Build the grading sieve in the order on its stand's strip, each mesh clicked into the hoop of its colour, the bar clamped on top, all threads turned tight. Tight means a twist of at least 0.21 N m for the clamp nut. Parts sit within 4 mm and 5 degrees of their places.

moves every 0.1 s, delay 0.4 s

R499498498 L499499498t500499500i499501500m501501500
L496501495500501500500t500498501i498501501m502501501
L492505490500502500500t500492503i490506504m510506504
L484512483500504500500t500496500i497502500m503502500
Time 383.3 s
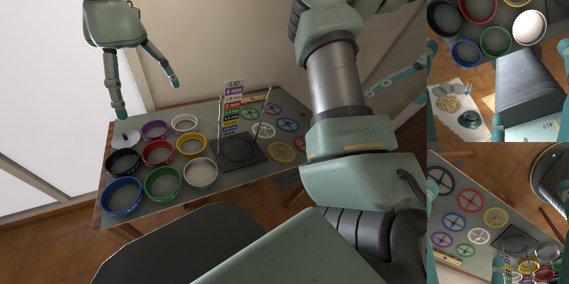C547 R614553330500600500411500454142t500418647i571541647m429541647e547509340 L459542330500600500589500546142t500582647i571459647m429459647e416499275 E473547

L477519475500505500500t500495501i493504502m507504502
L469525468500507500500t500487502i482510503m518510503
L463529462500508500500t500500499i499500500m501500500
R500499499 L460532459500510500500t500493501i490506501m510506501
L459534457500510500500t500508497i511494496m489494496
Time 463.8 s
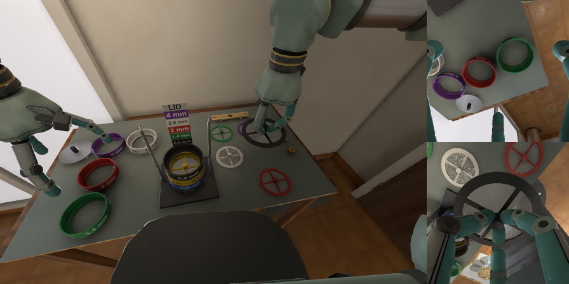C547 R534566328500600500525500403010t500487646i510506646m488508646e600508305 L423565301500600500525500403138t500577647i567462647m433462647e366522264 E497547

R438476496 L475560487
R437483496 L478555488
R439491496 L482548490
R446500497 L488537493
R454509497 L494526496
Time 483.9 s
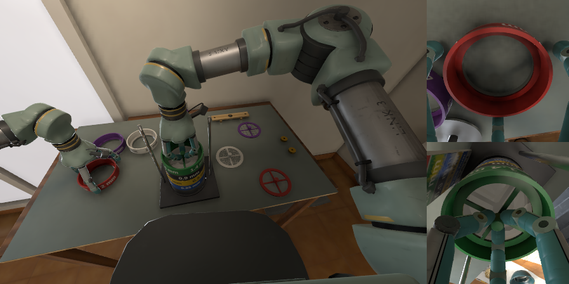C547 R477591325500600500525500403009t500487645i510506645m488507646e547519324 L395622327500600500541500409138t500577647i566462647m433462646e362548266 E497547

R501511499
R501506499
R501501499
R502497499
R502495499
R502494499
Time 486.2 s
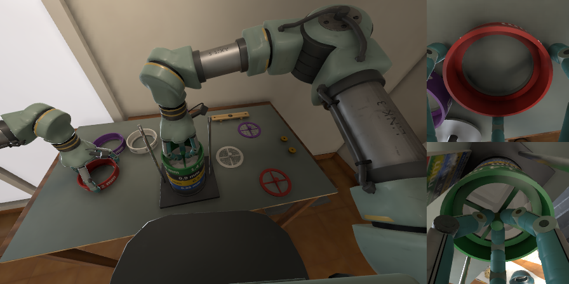C547 R477591325500600500525500403011t500487645i511506646m488507646e547519323 L395622327500600500541500409127t500571647i562464647m438464647e362548266 E497547

R501482498t500495501i506504501m495503501 Lt500477502i468517500m532518500
R501471498 Lt500477501
R501464496 L501497499
R502466491 L501490499i468517499
R504472482 L501480499t500478501
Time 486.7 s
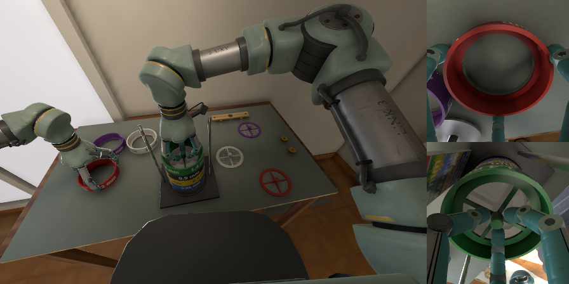C547 R477590324500600500525500403023t500480646i516509646m483510646e547519323 L395622327500600500541500409119t500569648i559467647m442467647e362547266 E497547

R508481470 L504466499
R512486461 L508454499500500500500
R518491456 L517445498
R525493458 L526440498500501500500
R533495466 L534439498
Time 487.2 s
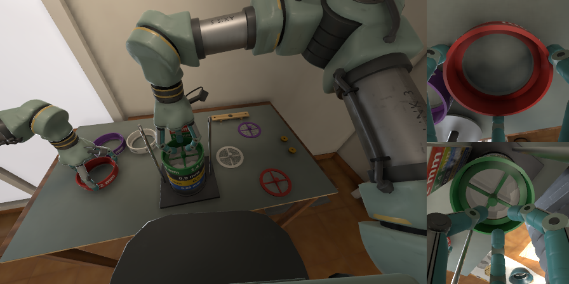C547 R478579322500600500525500403029t500478646i519511646m481511646e548511320 L395620327500600500541500409119t500568648i559467647m442467647e362547266 E497547

R541497476 L539439498
R550501487 L541440498500502500500
R558505496 L542440497
R563512503 L542440497
R564519508 L542440497499501500500
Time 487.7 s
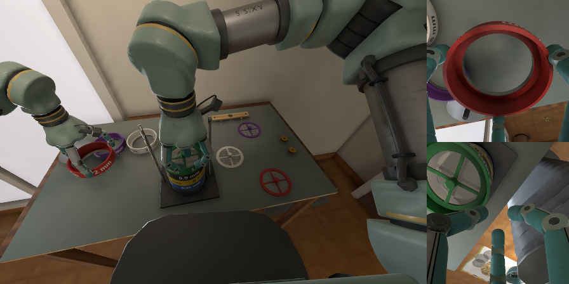C547 R487575305500600500525500403029t500478646i519511646m481511646e555507318 L404596327500600500541500409119t500568648i559467647m442467647e364538267 E497547

R562527513 L542440497499502500500
R559532517 L542440497
R557535519 L543441497500502500500
R556537519 L544442497
R555537520 L547446497
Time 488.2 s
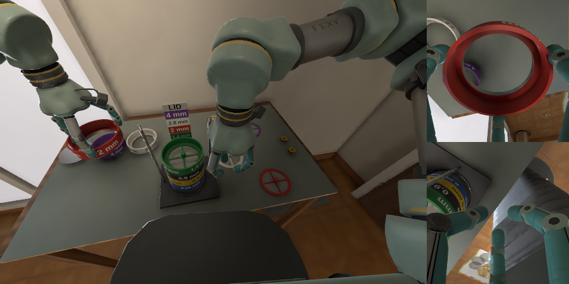C547 R509578305500600500525500403029t500478646i519511646m481511646e578510316 L419573326500600500539500408119t500568648i559467647m442467647e371525275 E497547

R555538520 L552450496500502500500
R555537520 L558459496
R553537519 L562469496500502500500
R547535517 L562482497i468519499m532517499
R539532514 L559494497500501500500
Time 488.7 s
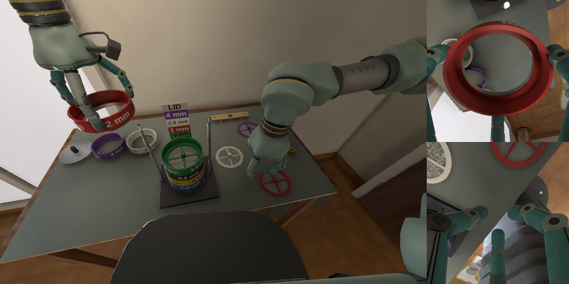C547 R535595314500600499525499403029t500478646i519511646m481511646e602522311 L439547326500600500537500407119t500568648i559467647m442467647e384508283 E497547

R526526509e515515489 L551507497500501500500
R515521505e507508495 L543519497
R505512502e501504500 L532533497500501499500
Re499503502 L523545497
L514556498
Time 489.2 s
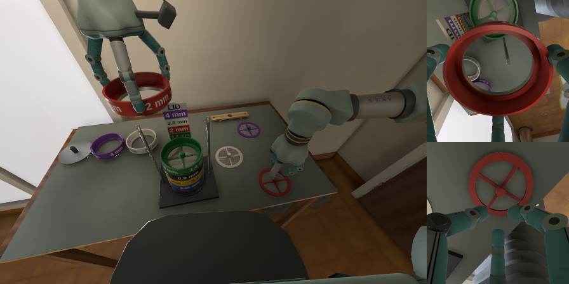C547 R553609322499600499525499403029t500478646i519511646m481511646e618534301 L461537325500600499535500406119t500568648i559467647m442467647e403498292 E497547

L507562498
L503560498
L500553498
L499540498
L499528498
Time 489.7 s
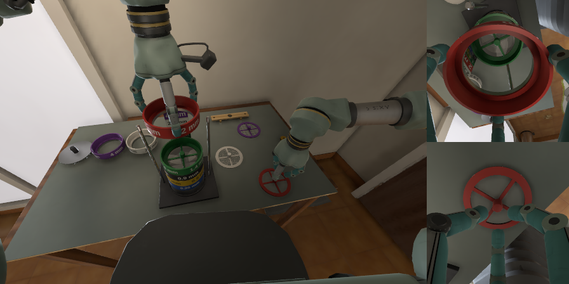C547 R557615323500600500525500403029t500478646i519511646m481511646e620536299 L476552325500600499534500406119t500568648i559467647m442467647e411506302 E497547

L499515499
hold
hold
Lt500479501m531518499
hold
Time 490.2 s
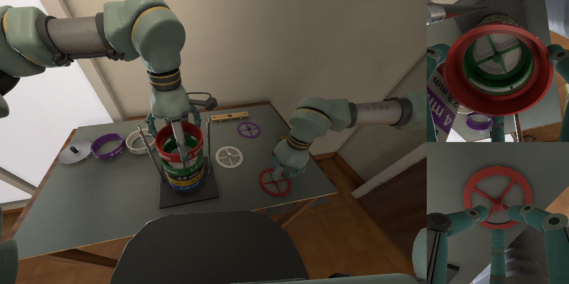C547 R557615323500600500525500403029t500478646i519511646m481511646e620536299 L477574324500600499534499406119t500568648i559467647m442467647e409519308 E497547

hold
hold
hold
R498499499 L498498498
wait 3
L499499499
hold
hold
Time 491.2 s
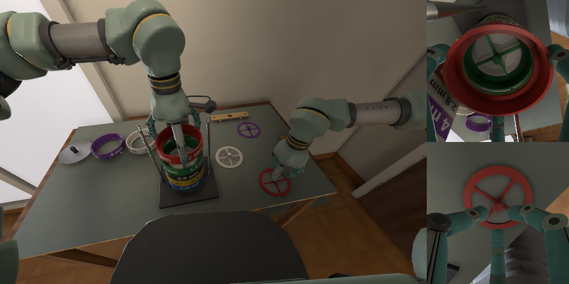C547 R557615323500600500525500403029t500478646i519511646m481511646e620536300 L476575324500600499534499406119t500568648i559467647m442467647e408521309 E497547

R499505499 L498504499
R499512499 L498508499
R499520498 L498512499
R499524499 L498512500
R499523498 L498510499
R500518499 L499508499
R500510499 L499507499
L499506499
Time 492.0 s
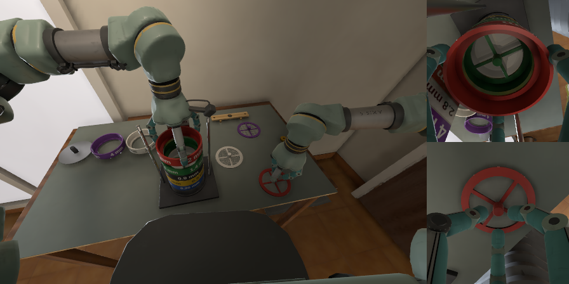C547 R557620323500600500525500403029t500478646i519511646m481511646e620538300 L476579325500600499534499406119t500568648i559467647m442467647e408522309 E497547

hold
L499501498
hold
hold
hold
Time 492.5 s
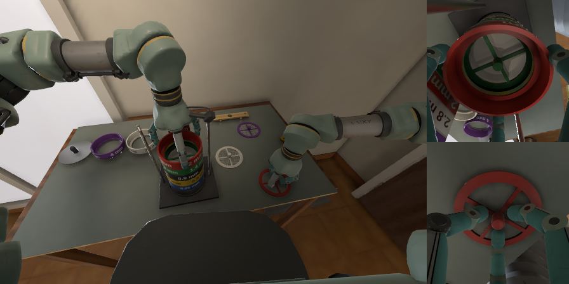C547 R557626323500600500525500403029t500478646i519511646m481511646e619543302 L476582325500600499534499406119t500568648i559467647m442467647e407525310 E497547

Rt500503500i497498500m503498500 L499500499t501484501i475514501m523514500
Rt500504500i496498500m504498500 Lt500495501i492505501m508505501
Rt500504500m504498500 Lt500501500i501500500m499500500
Rt500504500i496498500m504498500 Lt500502500i502499500m498499500
Rt500504500i496498500m504497500 Lt500502500i502498500m498498500
Rt500504500i496498500m504497500 L500498499t500503500i503498500m497498500
Rt500504500i496498500m504497500 L500491499t500506500i506496500m494496500
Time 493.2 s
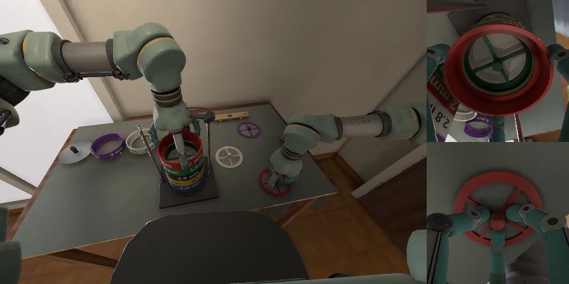C547 R557626323500600500525500403024t500480646i517510646m483510646e619543302 L476583325500600499534499406120t500569647i559467647m442468647e407525310 E497547

Rt500499500i498499500m501500500 L500481499i504497500
Rt500507496i491494494m510494494 L499467499
R499498498t500515492i481489487m519489487 L499456499t500500499i500499500m499499500
R499491499t500520488i475486481m526485481 L499446499
R499482499i476487483m525486482 L498441499
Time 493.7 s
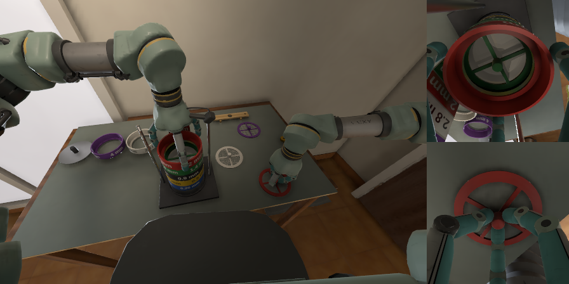C547 R557626323500600500525500403014t500486647i513508647m487507647e619543302 L476582325500600499534499406132t500575647i564464647m437464647e407525310 E497547

R497469498t500519489 L495446502501499500500
R493461496 L491455505500497500500
R485456493i476486483 L485469510500495500500
R476456490e485472508 L479479515500493500500
R466457486 L470492522500491500500
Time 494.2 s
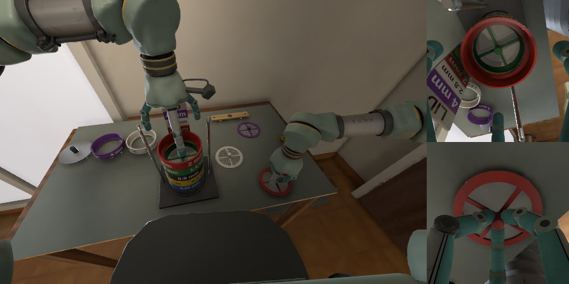C547 R557624323500600500525500403010t500487645i511506645m489506646e619542301 L476564325500600499534499406138t500577646i567462647m433462647e409513305 E497547

R457457483 L463502528500488500500
R452457480 L457516533500485500500
R450457479 L455526535501482500500
R450456479 L456537534501481501500
R451456479 L459543532501481501500
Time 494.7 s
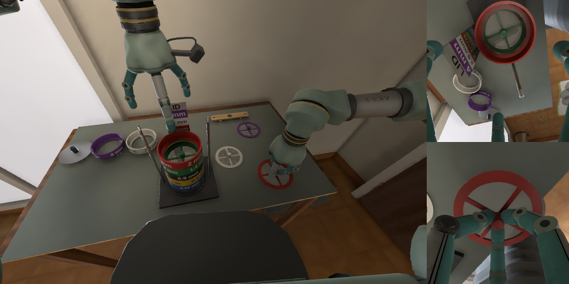C547 R551609321500600500525500403010t500487645i511506645m489506646e616531303 L471552329500600500539500408138t500577646i567462647m433462647e407506300 E497547

R451456479 L462548529500482501500
R451457479 L464551528500482500500
R449459480e448469507 L465552527500482500500
R446462482 L466553527501482500500
R442468485 L466553526501482500500
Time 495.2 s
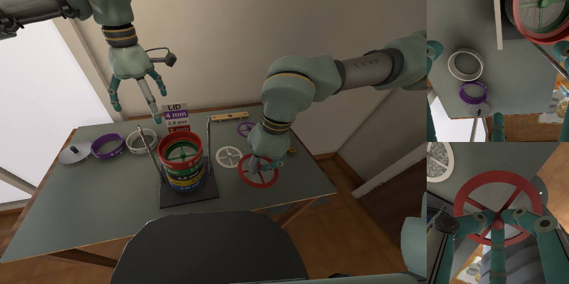C547 R532591313500600500525500403010t500487645i511506645m489506646e599519311 L453561343500600500560499420138t500577646i567462647m433462647e399514299 E497547

R440475488 L467553526501482500500
R441484493 L467552527501482500500
R445491499 L468551526501483501500
R452497508 L472547522500485501500
R460501517 L478541518500488501500
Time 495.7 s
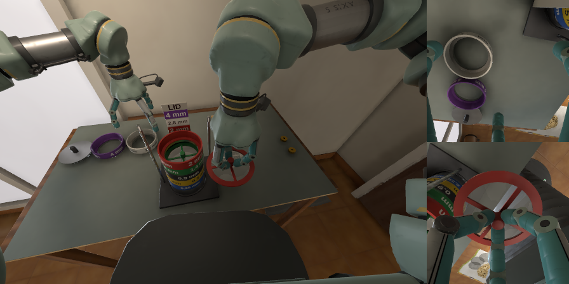C547 R508572305500600500525500403010t500487645i511506645m489506646e576506314 L437585357500600499580499441138t500577646i567462647m433462647e393528302 E497547

R468503530 L486532511500492500500
R475504539 L493523506
R482505543 L497513502501498500500
R488506540 L500505500
R494508530
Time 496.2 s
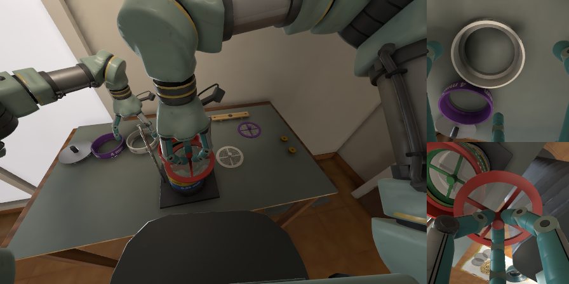C547 R485568305501600500525499403010t500487645i511506645m489506646e554503315 L424607367500600499592499461138t500577646i567462647m433462647e393541304 E497547

R498509519
R500507509
hold
R501500500501500500500
hold
